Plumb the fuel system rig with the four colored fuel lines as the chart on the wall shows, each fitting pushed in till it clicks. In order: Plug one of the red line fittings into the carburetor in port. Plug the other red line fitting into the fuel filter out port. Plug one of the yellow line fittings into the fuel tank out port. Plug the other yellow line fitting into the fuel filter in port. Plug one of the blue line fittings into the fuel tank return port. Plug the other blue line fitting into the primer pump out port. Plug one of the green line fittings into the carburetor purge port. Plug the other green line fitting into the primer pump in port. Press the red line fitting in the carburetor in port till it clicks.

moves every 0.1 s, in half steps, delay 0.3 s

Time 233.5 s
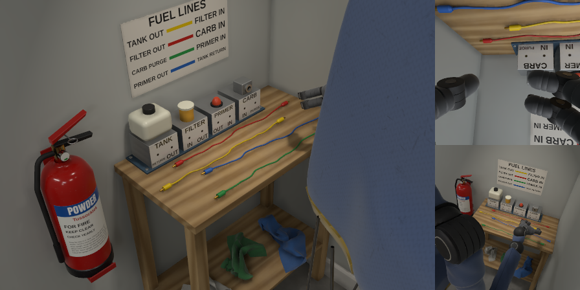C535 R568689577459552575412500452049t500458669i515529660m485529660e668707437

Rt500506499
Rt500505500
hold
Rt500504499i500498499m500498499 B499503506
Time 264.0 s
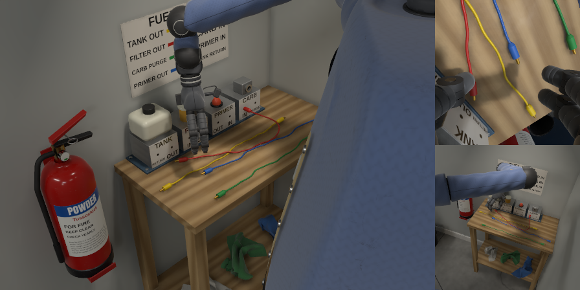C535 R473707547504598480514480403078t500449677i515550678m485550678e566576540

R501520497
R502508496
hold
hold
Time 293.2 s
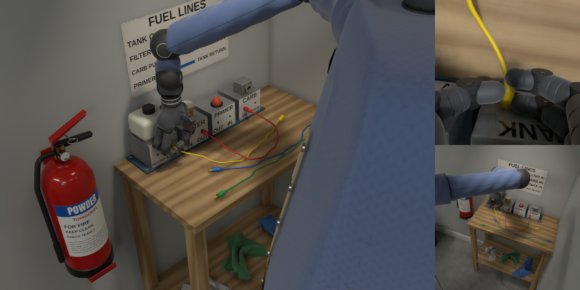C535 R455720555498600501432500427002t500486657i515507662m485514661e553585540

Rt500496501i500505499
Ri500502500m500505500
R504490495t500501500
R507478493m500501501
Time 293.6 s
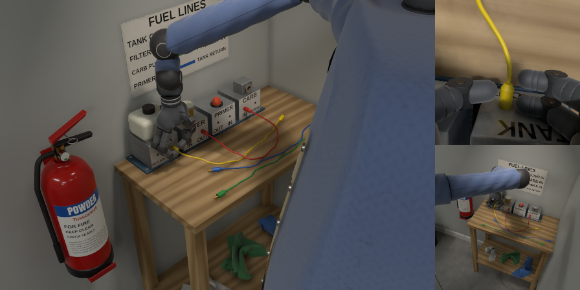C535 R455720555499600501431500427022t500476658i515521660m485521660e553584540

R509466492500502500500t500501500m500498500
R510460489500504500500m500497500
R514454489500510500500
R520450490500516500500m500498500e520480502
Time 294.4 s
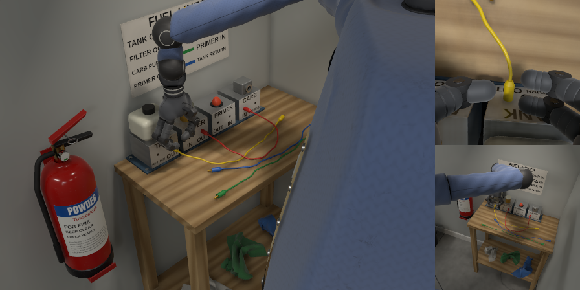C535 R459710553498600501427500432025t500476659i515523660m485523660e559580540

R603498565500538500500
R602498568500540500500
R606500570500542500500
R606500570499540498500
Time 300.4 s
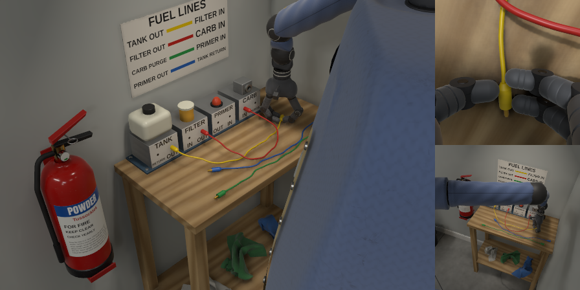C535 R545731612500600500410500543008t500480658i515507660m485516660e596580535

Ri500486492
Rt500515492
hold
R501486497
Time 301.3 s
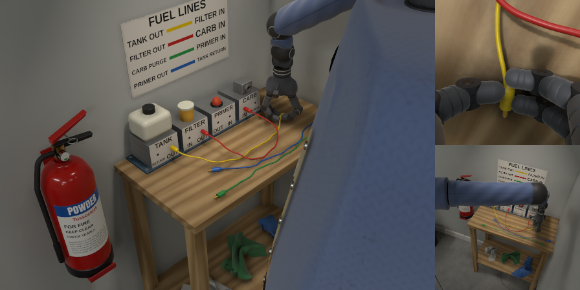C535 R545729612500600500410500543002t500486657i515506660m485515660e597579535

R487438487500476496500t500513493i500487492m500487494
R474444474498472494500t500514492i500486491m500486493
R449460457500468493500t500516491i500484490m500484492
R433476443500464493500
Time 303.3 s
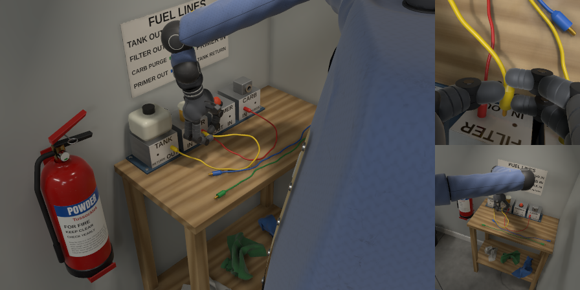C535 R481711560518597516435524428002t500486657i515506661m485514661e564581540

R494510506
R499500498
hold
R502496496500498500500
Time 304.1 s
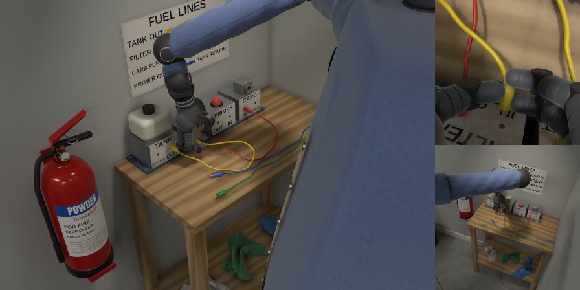C535 R474720562518597516437524426002t500486657i515506661m485514661e554584540

hold
hold
hold
hold
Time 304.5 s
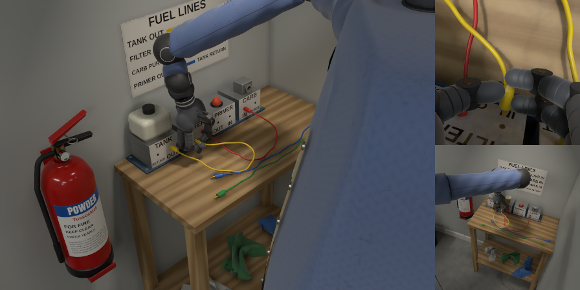C535 R474720562518597516437524426002t500486657i515506661m485514661e554584540

hold
R496498500502502503500
R493498504506504506500
R492498505506506506500
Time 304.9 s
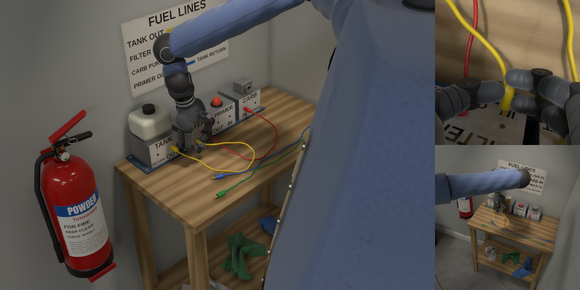C535 R474720562518597516437524426002t500486657i515506661m485514661e554584540

R492496505505504504500
R492496505
R493496507
R493498507
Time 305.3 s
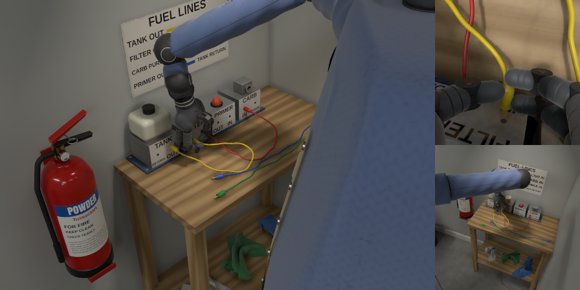C535 R473720564515597518434524429002t500485657i515506661m485514661e555584540

R494498506
hold
hold
hold
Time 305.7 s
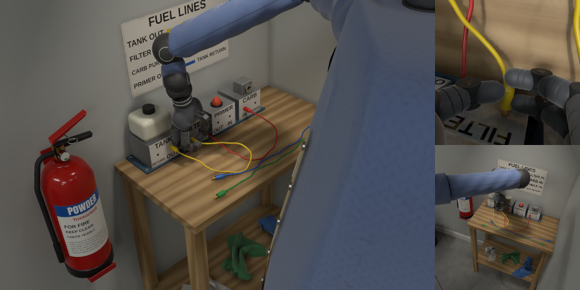C535 R471720565515597519434524429002t500486657i515506661m485514661e553584540

hold
hold
hold
hold
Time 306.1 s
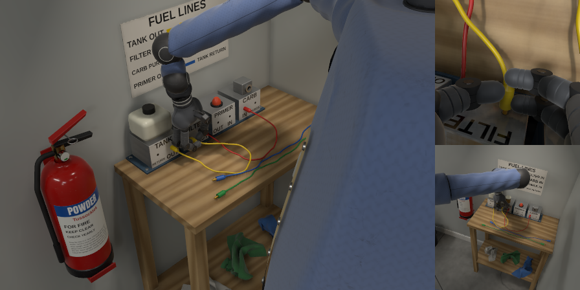C535 R471720566515597519434524429002t500486657i515506661m485514661e553584540

R497496502
R493496504
R489496509
R488496510
R487494513
R485494514
R487494513
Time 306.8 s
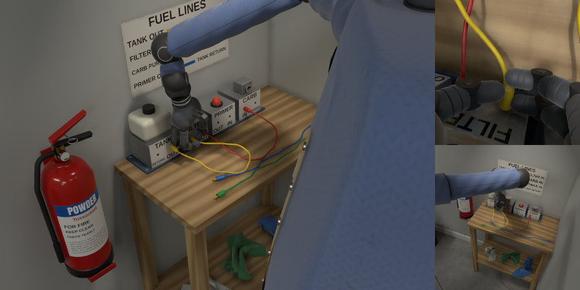C535 R470720567515597519434524429002t500486657i515506661m485514660e552584540

R487494513
R485492514
hold
R489494509
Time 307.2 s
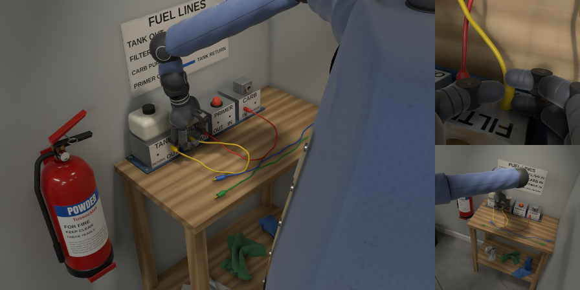C535 R469720568515597519434524429002t500486657i515506661m485514661e551585540

R492494505
R497496502
R499496498
hold
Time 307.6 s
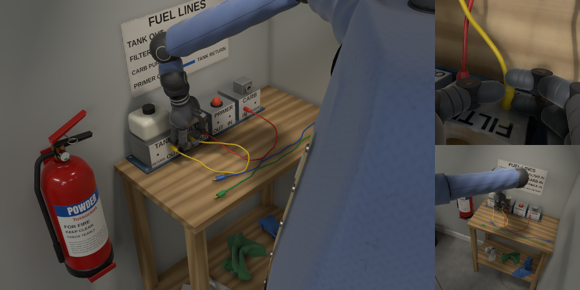C535 R469720568515597520434524429002t500486657i515506661m485514661e551585540

hold
R499496498
R501496494t500511494i500491493m500490494
Rt500499499i500506497m500500497
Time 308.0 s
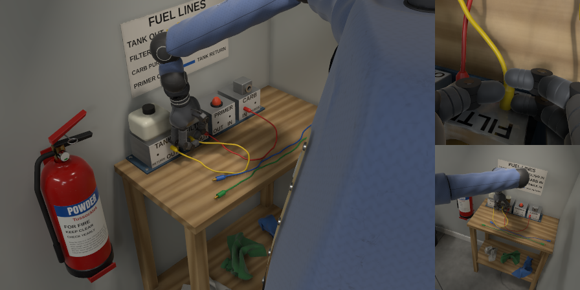C535 R469720567515597519434524429002t500486657i515506661m485514661e551585540

Rt500491502i500512499m500507499
Rt500490502i500513498m500509499
Rt500490502i500513499m500509500
Rt500496500i500507500m500506501
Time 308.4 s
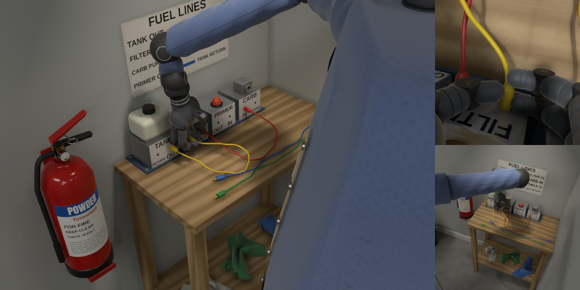C535 R469720567515597519434524429006t500484657i515511661m485515660e552585540

Rt500500499
R500490496m500503501
R501478490
R503466486500496500500i500499500
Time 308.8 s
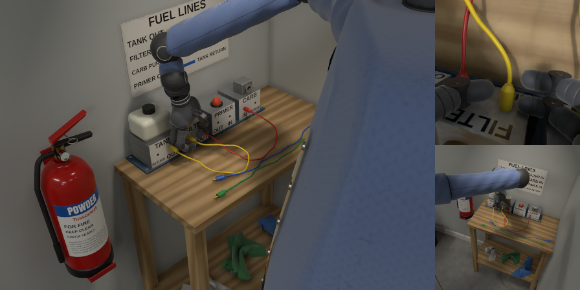C535 R469720567515597519433524429026t500475659i515523659m485522659e552585540

R506462484498490501500m500499500e515482502
R509456480496478500500m500498500
R515448474491464501500
R524454463488452500500
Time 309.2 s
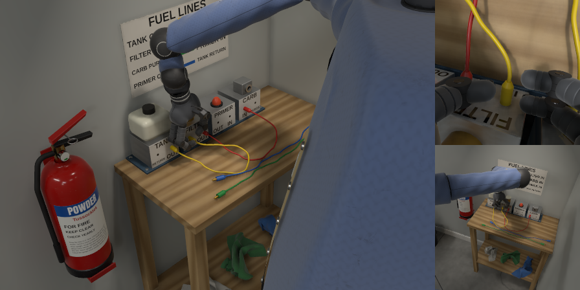C535 R470716565514597519435524428025t500476658i515523660m485525660e554583540

R535468450487446499500
R540482439487446499500
R542494436487446501500
R543500437487444501500
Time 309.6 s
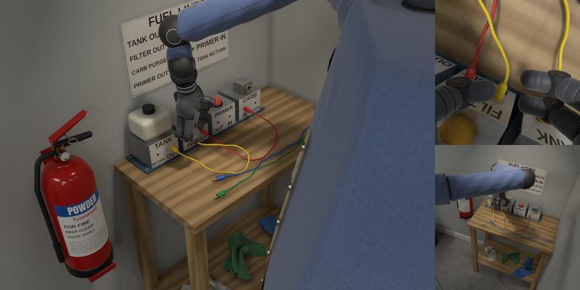C535 R473707560508598517458519411024t500476658i515522660m485523660e563579540

R543500440486444500500
R541502438486446500500
R543502437486446500500
R541502441487450501500
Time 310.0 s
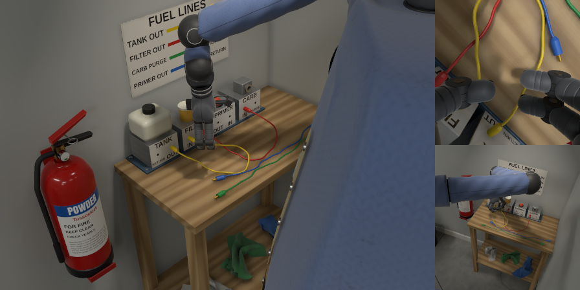C535 R482706547503599511497511401024t500476658i515522660m485523660e577577539

R533500451488456500500
R524498466491472501500
R510498482496486500500
hold
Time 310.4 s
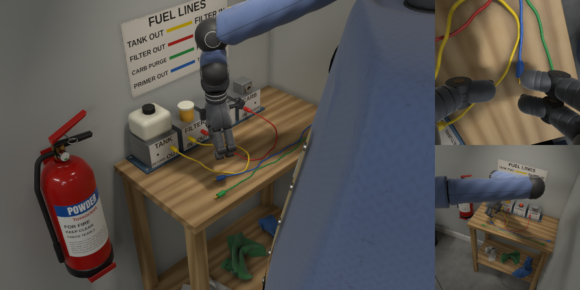C535 R490707535500600503534502406024t500476658i515522660m485523660e588577537

hold
hold
hold
R502516496500506500500
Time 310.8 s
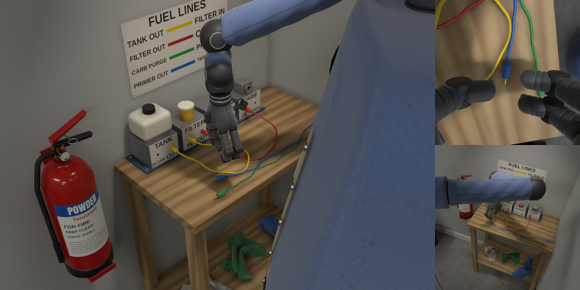C535 R492707532500600500543500410024t500476658i515522660m485523660e591577537

R501536494500512500500
R500556496500516500500e471508506
R497564495500518500500
R498558497501516502500
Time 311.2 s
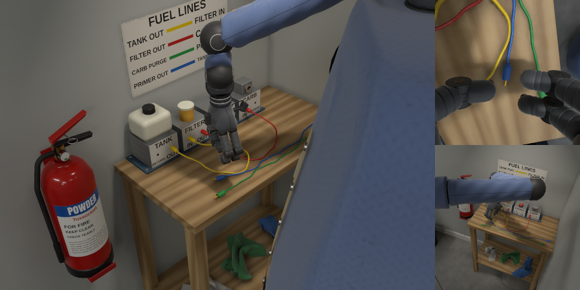C535 R492710532500600500541500409024t500476658i515522660m485523660e590577537

R504548495501514502500
R502538496
R502534496500504500500
R501526497
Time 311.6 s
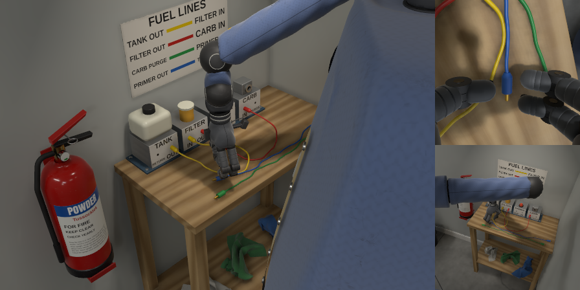C535 R492723532500600500530500404024t500476658i515522660m485523660e584579538

R501518497
R501508497
hold
Rt500499502
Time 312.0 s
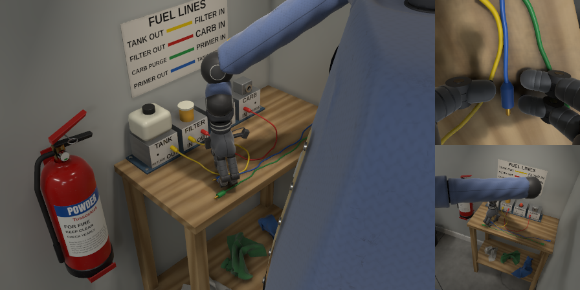C535 R492730532501600500527499404024t500476658i515522660m485523660e581582538

hold
Rt500502502i500496500m500496500
R500500493t500503501m500495500
R499500491t500500501i500496500
R501500490t500498501i500496500m500495500
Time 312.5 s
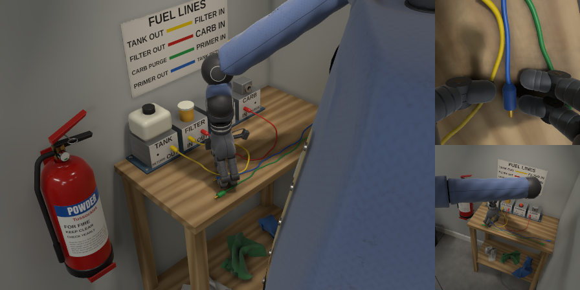C535 R492731532500600500527500404024t500476657i515522660m485523660e581582538

Ri500496500m500495500
R500500493i500496500m500495500
Ri500496500m500495500
Ri500496500m500495500
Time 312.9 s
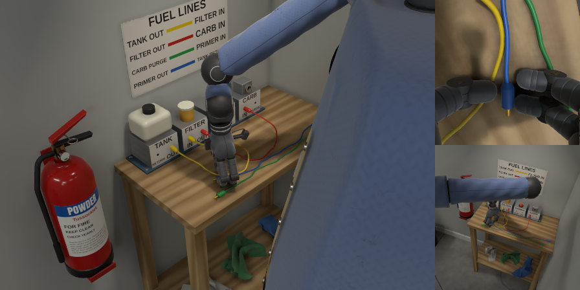C535 R492730531500600500527500404019t500477657i515518660m485518660e581582538

Ri500496500m500495500
Ri500496500m500495500
Ri500496500m500495500
Ri500496500m500498500
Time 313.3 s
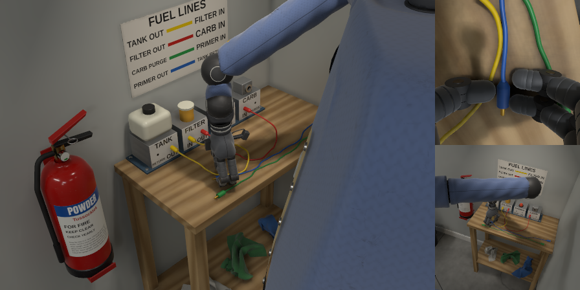C535 R492730531500600500527500404014t500476657i515513660m485512660e581582538

Ri500496500m500501499
Ri500496500
Ri500495500
Rt500505500i500499499m500498499
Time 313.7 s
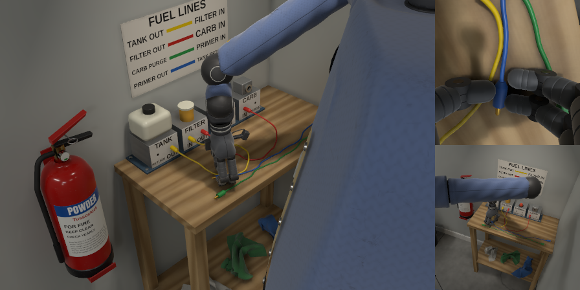C535 R492730531500600500527500404010t500476657i515509660m485508660e581582538

Rt500511497i500495497m500492497
Rt500518493i500491493m500487493
Rt500518491i500488492m500486492
Rt500518491i500488493m500485492
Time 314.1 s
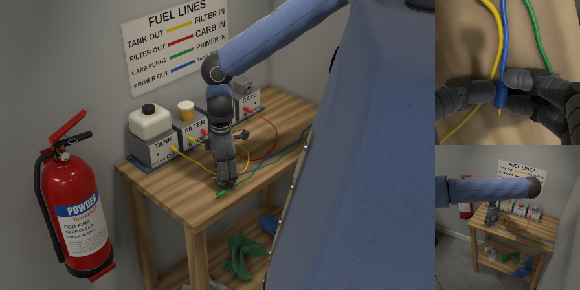C535 R492730531500600500527500404008t500476657i515504660m485509660e581582538

Rt500518491i500488493m500484492
hold
Rt500519490
Ri500488492m500483491
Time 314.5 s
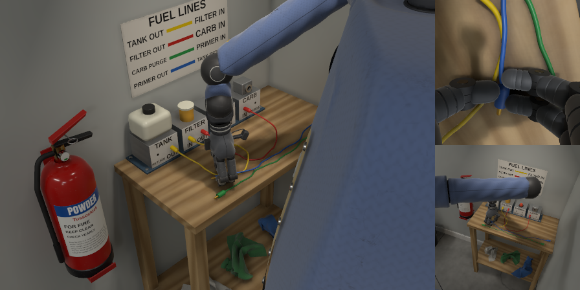C535 R491730531500600500527500404003t500480657i515503658m485508660e580582538

hold
hold
R502488496
R502474496500502500500
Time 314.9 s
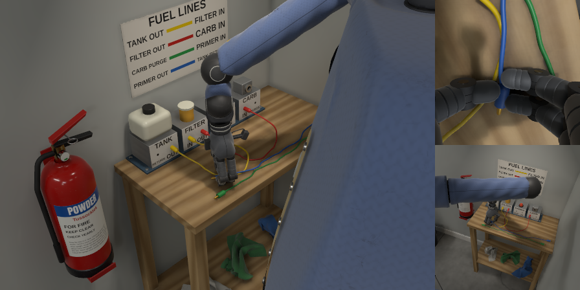C535 R491730531500600500527500404002t500481658i515503659m485508660e581582538

R502462496502508499500
R500454496504514500500t500519489i500487492m500482490
R497442495508526497500
R493434497511538495500
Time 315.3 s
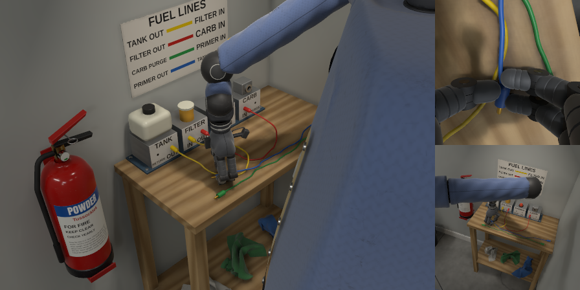C535 R492729531500600500527500404002t500481659i515502659m485508661e582581538

R471436499515546493500
R449450502515548493500e428496513
R425466505516550492500e389498516
R410480507519554493500
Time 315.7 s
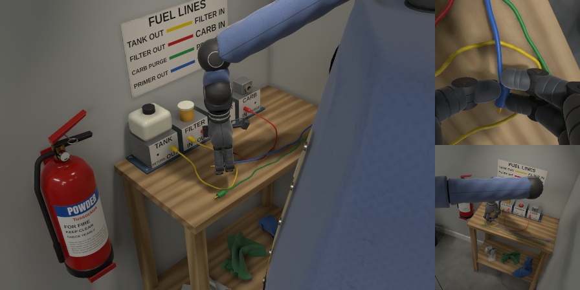C535 R491717531502600505508505400001t500481659i515502660m485508662e584579538

R404488506519556493500t500520488m500481489e353504507
R408494504519556493500e342482501
R409502510517552494500e334464491
R414512517516546495500e345474482
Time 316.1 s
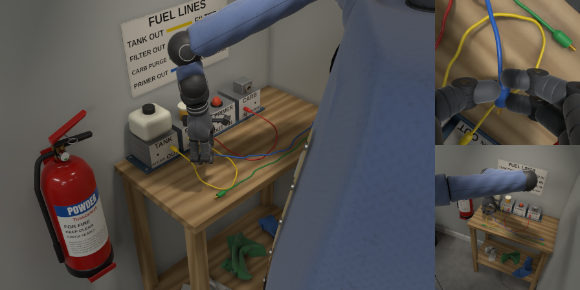C535 R477710532509599514473516405001t500481659i515502659m485508662e565579540

R432528524511528495500e384502481
R452544525e421522484
R474544523
R485528517501500502500
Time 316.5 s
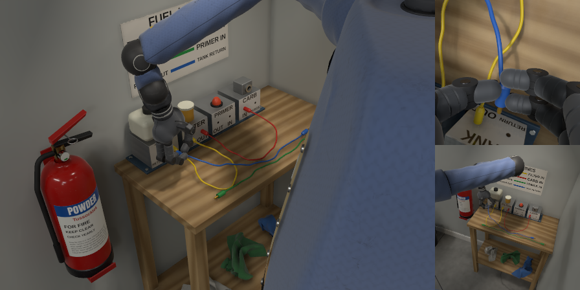C535 R459711535520596519441527424001t500482660i515502660m485508662e533574539

R494514506
Rt500517489i500490493m500483490
Rt500515491i500491494m500484491
hold
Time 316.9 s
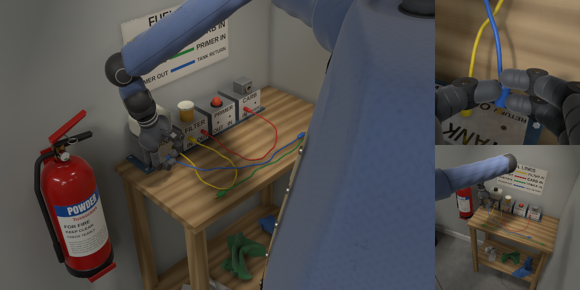C535 R451720540522595520437529428001t500482660i515501659m485508662e522577536

hold
hold
hold
hold
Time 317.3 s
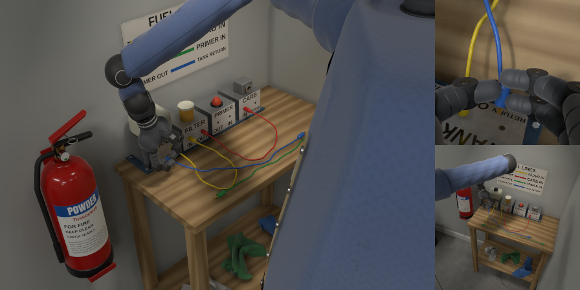C535 R451720540522596520437529428001t500482660i515501660m485508662e521578536

hold
Rt500516490m500483490
hold
hold
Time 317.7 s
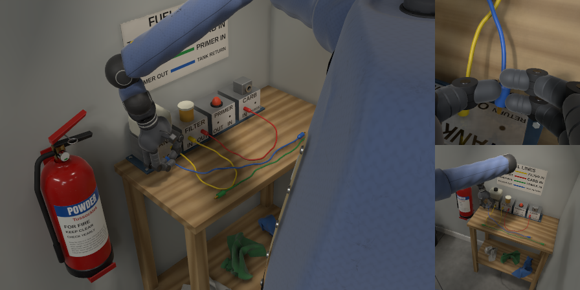C535 R451720540522596520437529428000t500482660i515498657m485509662e521578536

Rt500517490i500496498m500482490
R498496497t500517489
R492496498497496499500i500496497m500481489
R485496502497492499500i500495497
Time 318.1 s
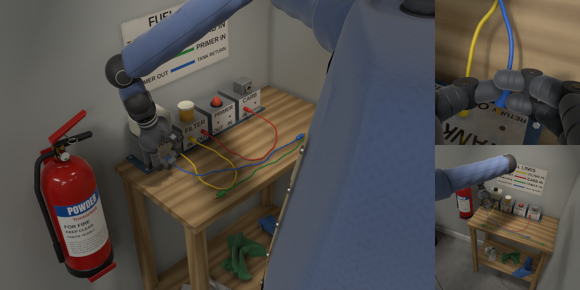C535 R451720540522596520437529428000t500482660i515496656m485509662e521578536

R484494505499492498500t500518488i500495496
R485494507499496498500
R489496505m500480488
R493496507i500495496
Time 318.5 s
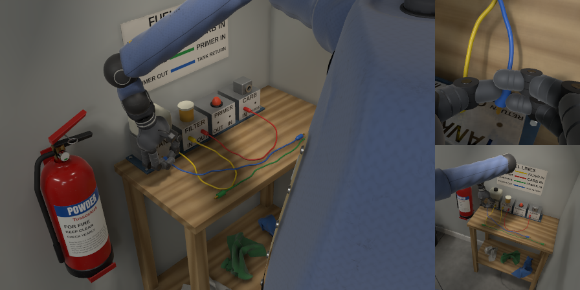C535 R449720540521596519440529426000t500483660i515495656m485509663e520578536

R495496508t500519487
R495496508
hold
hold
